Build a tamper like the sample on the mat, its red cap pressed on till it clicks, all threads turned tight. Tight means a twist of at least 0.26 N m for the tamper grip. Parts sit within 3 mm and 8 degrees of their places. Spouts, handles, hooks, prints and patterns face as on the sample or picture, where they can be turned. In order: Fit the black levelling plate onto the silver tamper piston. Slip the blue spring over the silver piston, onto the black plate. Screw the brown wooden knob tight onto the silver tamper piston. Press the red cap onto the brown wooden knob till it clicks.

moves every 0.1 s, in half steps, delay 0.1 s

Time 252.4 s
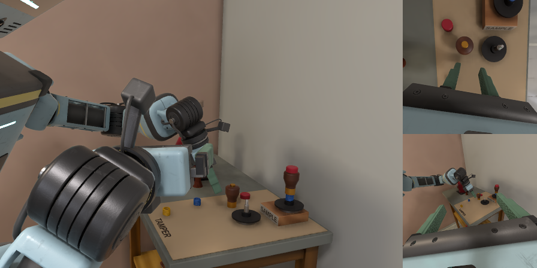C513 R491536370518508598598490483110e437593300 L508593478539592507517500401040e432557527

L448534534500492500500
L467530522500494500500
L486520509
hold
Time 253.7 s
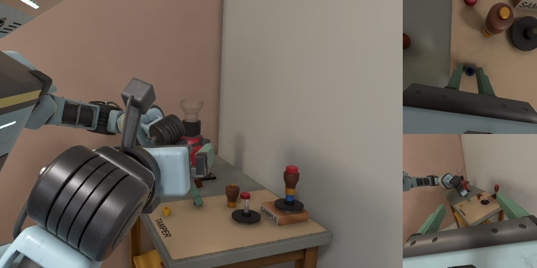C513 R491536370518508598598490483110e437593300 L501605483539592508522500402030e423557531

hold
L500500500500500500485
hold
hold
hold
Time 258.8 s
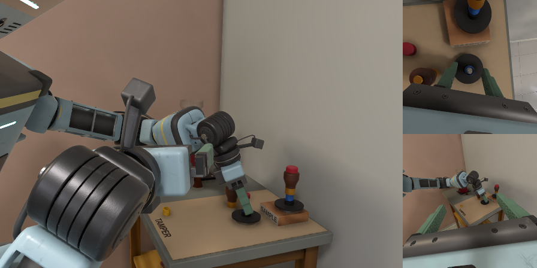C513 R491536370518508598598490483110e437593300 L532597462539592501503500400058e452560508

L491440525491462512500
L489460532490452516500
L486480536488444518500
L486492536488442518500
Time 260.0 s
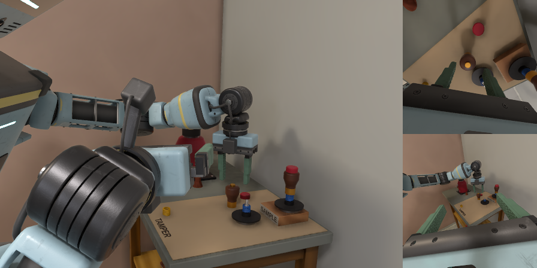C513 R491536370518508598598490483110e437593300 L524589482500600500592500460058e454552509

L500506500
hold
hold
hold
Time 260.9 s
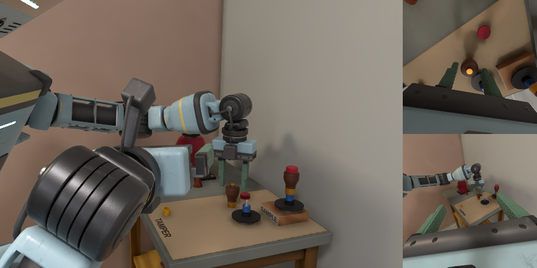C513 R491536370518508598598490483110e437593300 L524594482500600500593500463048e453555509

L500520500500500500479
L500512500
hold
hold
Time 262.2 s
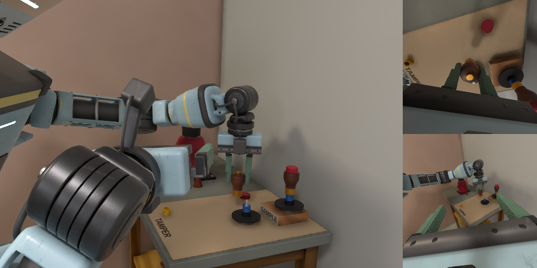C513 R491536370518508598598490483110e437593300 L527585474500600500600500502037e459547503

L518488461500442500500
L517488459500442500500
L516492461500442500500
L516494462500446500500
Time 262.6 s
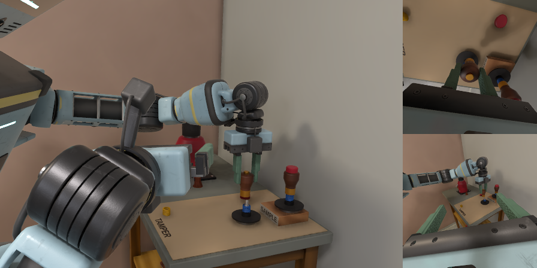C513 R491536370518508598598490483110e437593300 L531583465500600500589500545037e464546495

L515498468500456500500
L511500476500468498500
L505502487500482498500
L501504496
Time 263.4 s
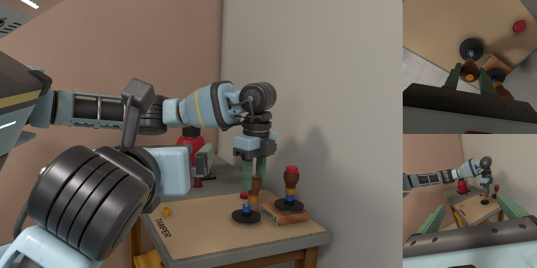C513 R491536370518508598598490483110e437593300 L534583459500600500571500571037e466546491

L494500507
L489502514
L487504516
L487506514498500502500
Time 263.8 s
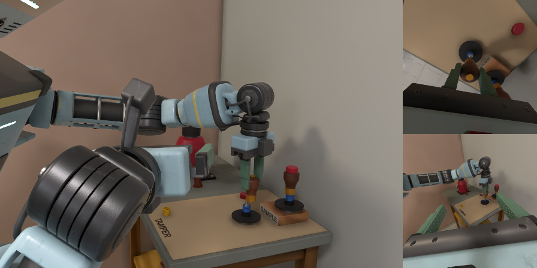C513 R491536370518508598598490483110e437593300 L532584461500600500571499571037e465547494

L492508509
L497510504
L500512500
L502512498
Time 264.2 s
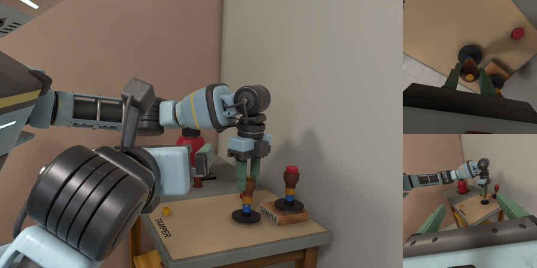C513 R491536370518508598598490483110e437593300 L531586462499600500571501571037e464548495

L502510498
L500510500
L500512500
hold
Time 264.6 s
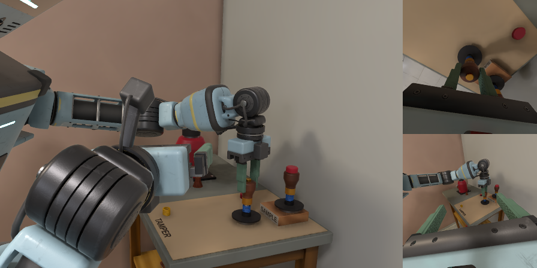C513 R490536370518508598598489483110e437593300 L531586462501600500571500571037e464549495

hold
L502500500500500500500
hold
hold
hold
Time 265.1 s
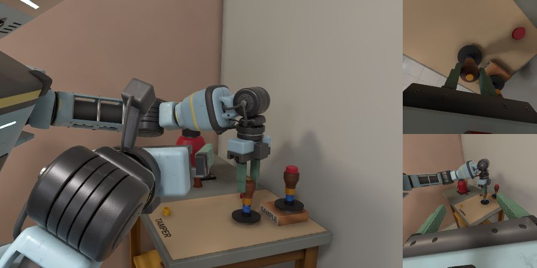C513 R491536370518508598598490483110e437593300 L531586462500600500571500571037e464549495

L500500500500500500500
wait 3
L500504500500550500504e501484506
L500510498502600500500e500470510
L500510498502616500500e503470507
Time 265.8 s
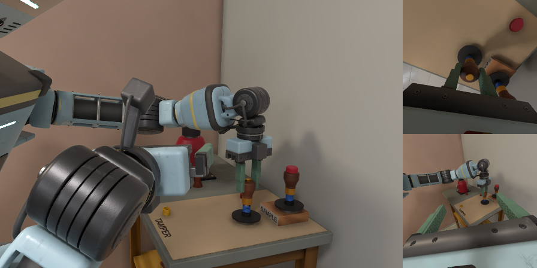C513 R490536370518508598598489483110e437593300 L531586462501600500592499540037e463545497

L502510498502618500500
L500510498502616500500
L500510498502618500500
L500510498500616500500
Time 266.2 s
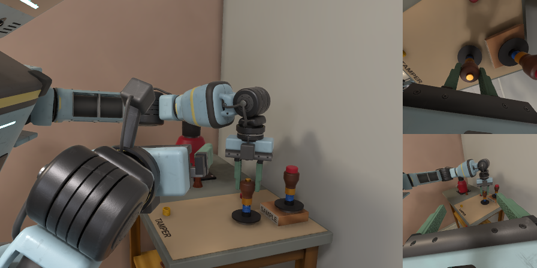C513 R491536370518508598598489483110e437593300 L531586462500600500589500454037e464542497

L498510498500614500500
L498510498502612500500
L498510498500612500500
L498510500500612500500
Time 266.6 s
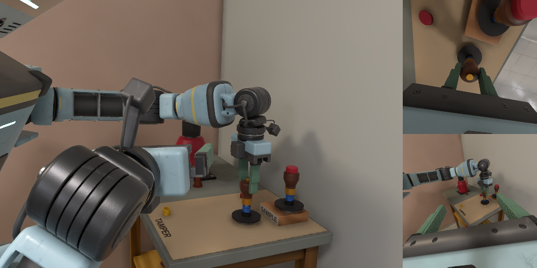C513 R491536370518508598598490483110e437593300 L531586462500600500523500403037e464541497

L498510500500612498500
L498510500500612498500
L498510502502612500500
L498510502502612500500
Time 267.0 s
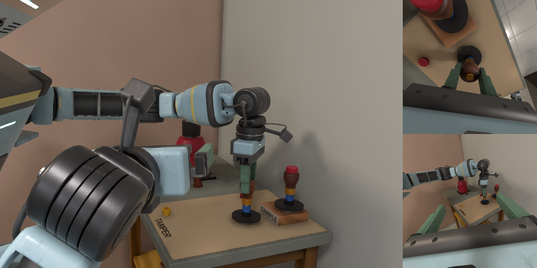C513 R491536370518508598598489483110e437593300 L531586462500600500441500419037e464540498

L498510502502612500500
L498510502502612500500
L499510504500612500500
L499510504500612500500
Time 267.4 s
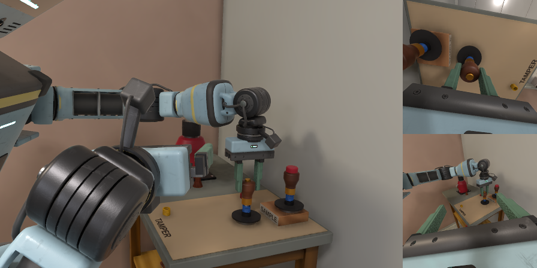C513 R491536370518508598598489483110e437593300 L531586462500600499400499491037e464539498

L499510504500612498500
L502510502500612498500
L502510502500612498500
L502510502500612498500
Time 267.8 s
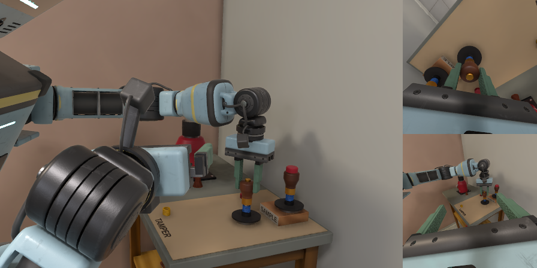C513 R490536370518508598598489483110e437593300 L531586462499600500428499570037e464539498

L502510502500612498500
L504510503498612498500
L504506503498612498500
L502502500498604498500
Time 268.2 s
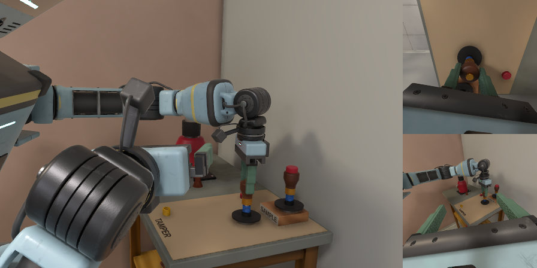C513 R490536370518508598598489483110e437593300 L531586462500600500505500600037e464538498

L502500500498564500500
L502500500498522500500
hold
hold
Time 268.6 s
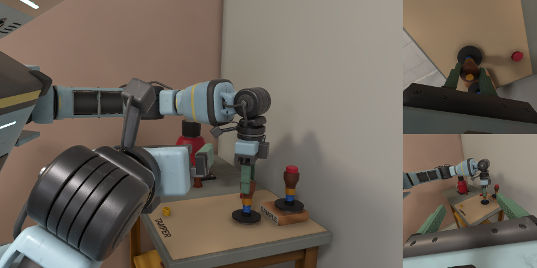C513 R491536370518508598598490483110e437593300 L531586462500600500534500594037e463538498

L502500498500452500514
L500500498500406500500
L498500500498390500500e499496504
L500500502498388500500
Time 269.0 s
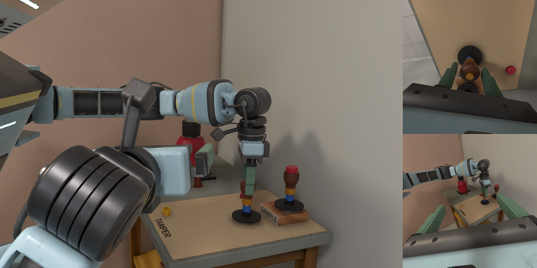C513 R491536370518508598598490483110e437593300 L531586462500600500478500598051e463538498

L500500500500388500500
L500500500500388500500
L500500500500388500500
L500500500500388502500
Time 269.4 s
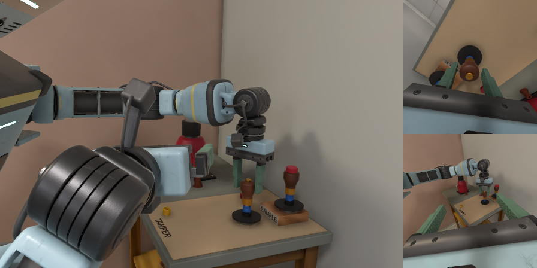C513 R491536370518508598598490483110e437593300 L531586462500600500412500547051e463538498

L500500500500390502500
L500500500500388500500
L500502500500388500500
L500500500500388500500
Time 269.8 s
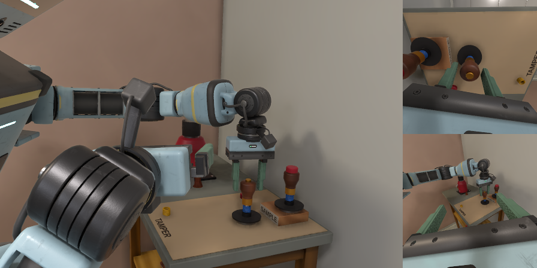C513 R491536370518508598598490483110e437593300 L531586462500600500407500465051e464539498

L500500500500388500500
L500500500500388500500
L500500500500388500500
L500500500500388500500
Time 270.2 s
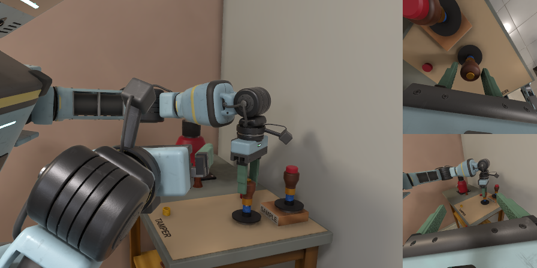C513 R491536370518508598598490483110e437593300 L531586462500600500466500406051e464540498

L500500500500390500500
L500500500500388500500
L500500498500388500500
L500500498500388500500e500500500
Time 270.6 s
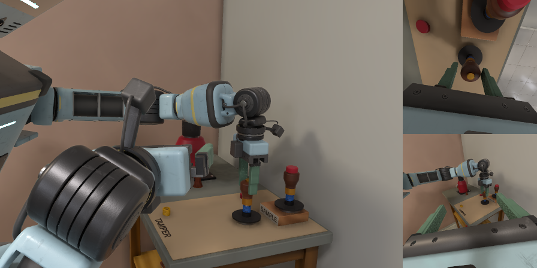C513 R491536370518508598598490483110e437593300 L531586462500600500548500412051e464542497

L500500500500388500500
L500500502498388502500
L500500500498390502500
L500502500500390500500
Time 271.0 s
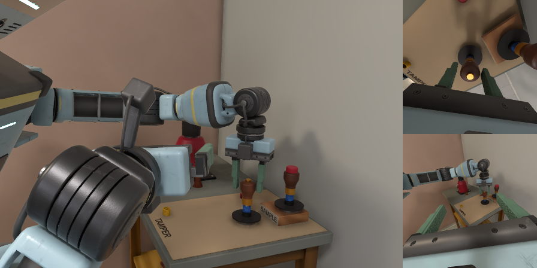C513 R491536370518508598598490483110e437593300 L531586462500600499598500478051e464542497

L500500500502388500500
L500500500500384502500
L500500500500386502481
L500500500500422500500
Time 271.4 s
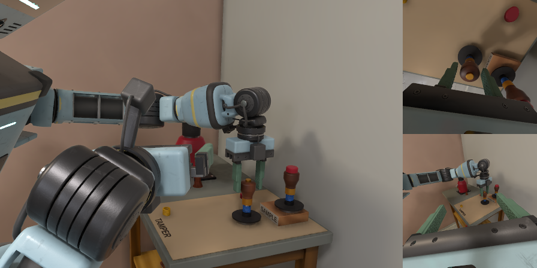C513 R491536370518508598598490483110e437593300 L531586462499600500580501560051e464544497

L500500500500466500500
hold
hold
L500500500500500500494
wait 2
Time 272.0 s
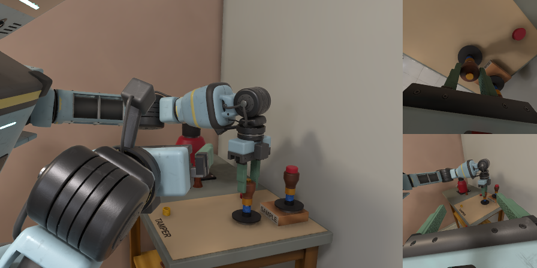C513 R491536370518508598598490483110e437593300 L531586462500600500570500572037e464544497

L500506500500548500500
L500512500500596500500
L500512500500612500500
L500514500500612500500
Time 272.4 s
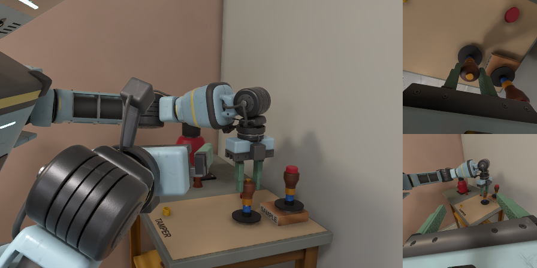C513 R490536370518508598598489483110e437593300 L531586462500600500597500523037e464543497

L500514500500612500500
L498514500500612500500
L498514500500614498500
L498514500500614498500
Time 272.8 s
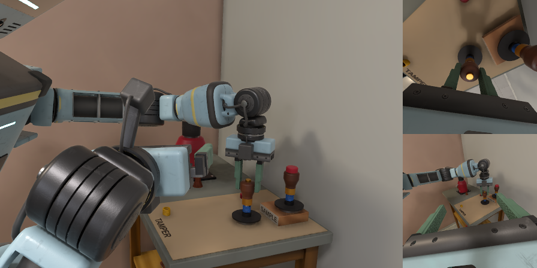C513 R491536370518508598598490483110e437593300 L531586462500600500581500442037e464542497

L500514500500614500500
L500514500500614500500
L498514500500612500500
L498514502500614500500
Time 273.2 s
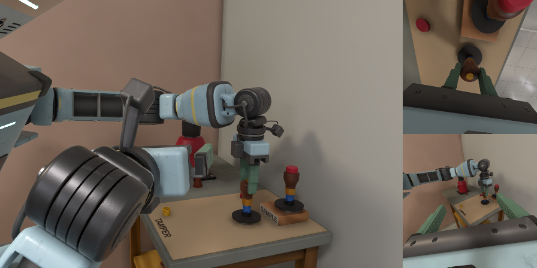C513 R490536370518508598598490483110e437593300 L531586462500600500510500401037e464541497

L498514502500614500500
L498514502500614500500
L498514502500612500500
L498514502502614502500
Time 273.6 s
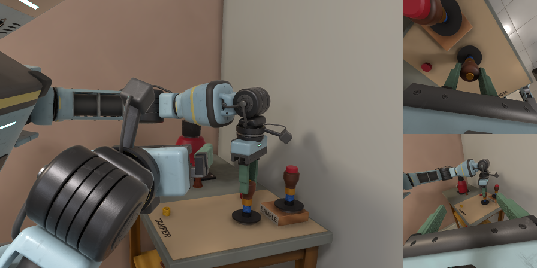C513 R490536370518508598598489483110e437593300 L531586462501600499431500428037e463541498

L498514502502614500500
L498514502502614500500e500494502
L500514502502614500500
L500514502502612500500
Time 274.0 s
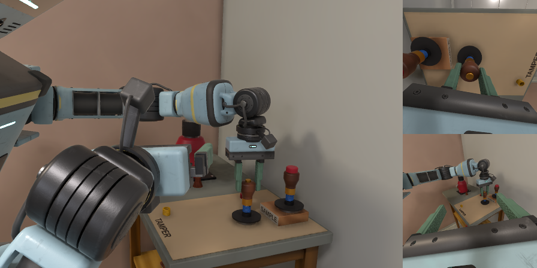C513 R490536370518508598598489483110e437593300 L531586462500600499400500505037e464539498

L500514502502612498500
L500514502500614498500
L500514502500614500500
L500514502500612500500
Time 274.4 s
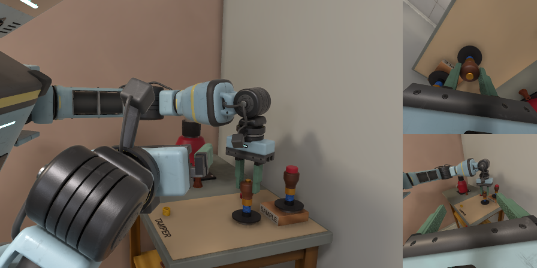C513 R490536370518508598598489483110e437593300 L531586462500600500438500578037e464538498

L500512502500612498500
L500510502500614500500
L500506502500612500500
L500504502500580500500
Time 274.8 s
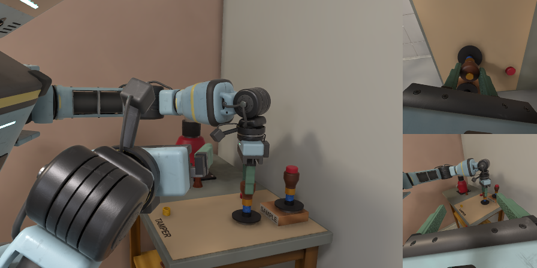C513 R491536370518508598598490483110e437593300 L531586462500600500518500598037e463538498

L500504500500534500500
hold
hold
L500502502500454500514
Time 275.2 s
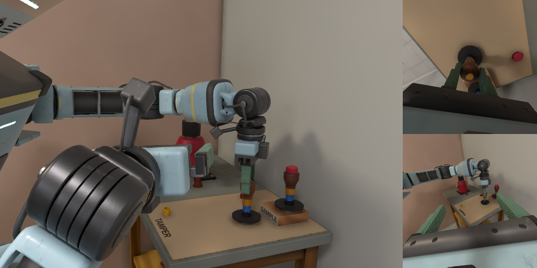C513 R491536370518508598598489483110e437593300 L531586462500600500532500595037e463538498

L500502502500406502500
L500500500500390502500
L500498498500388500500
L500500500500388500500
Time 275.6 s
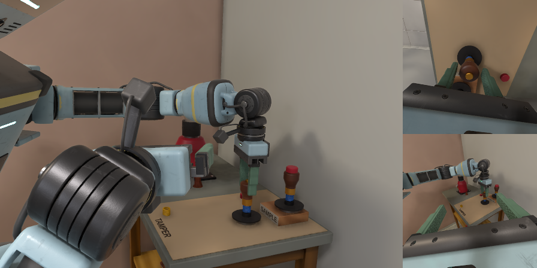C513 R491536370518508598598490483110e437593300 L531586462500600500457500590051e464538498

L500502500500388500500
L500502500500388500500e500500500
L500500500500390500500
L500498500498390500500
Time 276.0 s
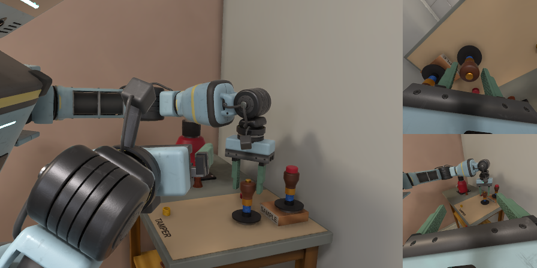C513 R491536370518508598598489483110e437593300 L531587462500600500404500527051e464539498

L500500500498388500500
L500500500500388500500
L500500500500390500500
L500500500500388500500
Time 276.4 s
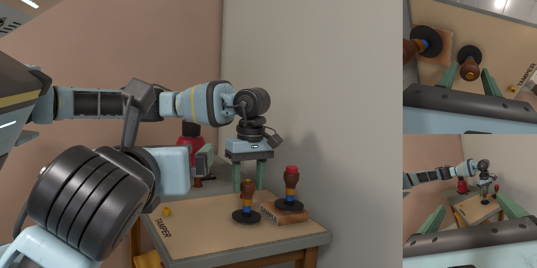C513 R491536370518508598598490483110e437593300 L531587462500600500416500445051e463540498

L500500500500388502500
L500502500500388502500
L500502500500386500500e500498502
L500500500500384500500
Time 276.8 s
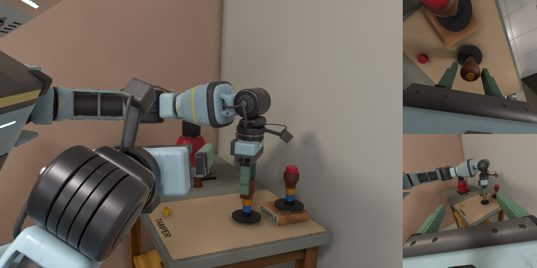C513 R491536370518508598598490483110e437593300 L531587462500600500487500401051e463540498

L500498500500384500500
L500500500500382502500
L500502500500382502500
L500500500500382500500
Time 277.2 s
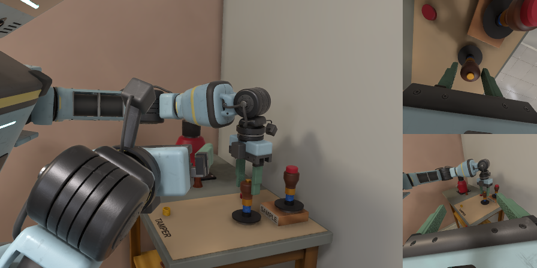C513 R491536370518508598598490483110e437593300 L531587462500600500570500428051e464541498

L500500500500384500500
L500500500500384500500
L500500500500384500500
L500500500500384502500
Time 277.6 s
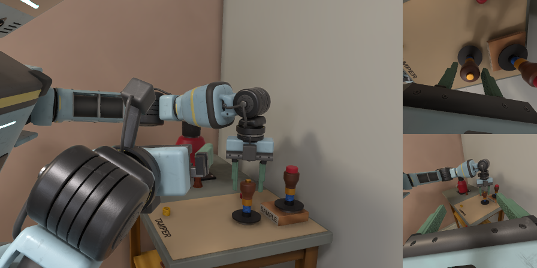C513 R491536370518508598598490483110e437593300 L531587462500600500600500509051e463543497

L500500500500382502500
L500500500500400500481
L500500500500444500500
L500500500500482500500
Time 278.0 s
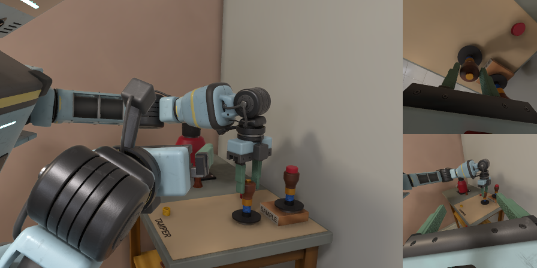C513 R491536370518508598598490483110e437593300 L531586462500600500572500570038e464544497

L500502500500496500500
hold
L500502500500500500494
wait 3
L500506500500548500500
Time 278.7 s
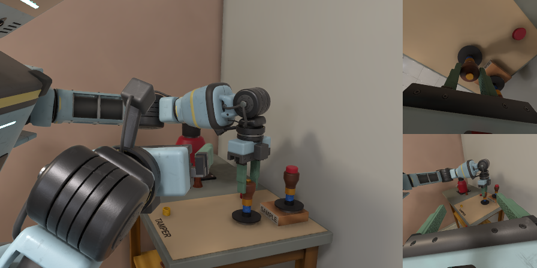C513 R491536370518508598598490483110e437593300 L531586462500600500570500571037e464544497

L500512500500596500500
L500514500500610500500
L500514500500612500500
L500514500500614500500
